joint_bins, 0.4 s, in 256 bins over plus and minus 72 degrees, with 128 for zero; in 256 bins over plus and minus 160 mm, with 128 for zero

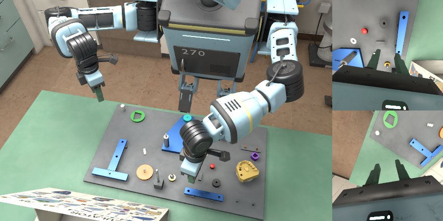R joints 126 69 -85 117 -77 103 -85, 411 -343 1084, 0 0 -100, 71 70 0, 43. L joints 123 6 -109 61 -72 80 -50, 593 40 977, 0 1 -100, 98 -20 0, 40. Torso joints 442. Base. Camera 1042 96 1843, -61 -18 -77, -23 97 -5

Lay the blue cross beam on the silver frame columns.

128 128 128 128 128 128 128 99 122 128 126 110 128 128 129 93 128 128 128 128
